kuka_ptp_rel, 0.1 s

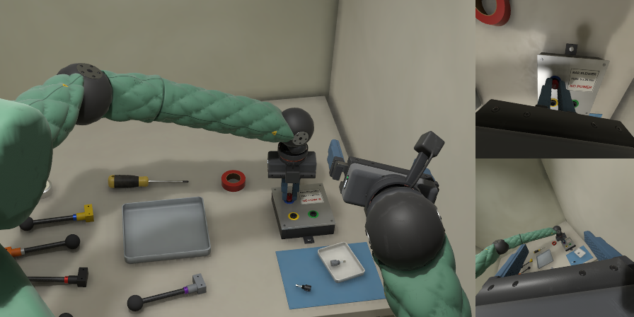R joints 37 37 -7 144 -121 81 34, 602 -175 644, 72 62 -31, 58 -79 -22, 110. L joints 75 25 -104 56 -90 66 74, 964 225 60, 0 0 -100, 66 -75 0, 13. Torso joints 864. Camera -128 -553 1340, 57 49 -66, 66 -75 1

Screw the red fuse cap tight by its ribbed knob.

L: PTP_REL {A1 0.20, A2 -0.13, A3 -0.48, A4 -0.15, A5 0.49, A6 -0.17, A7 -12.08}
L: GRIP(7.8)
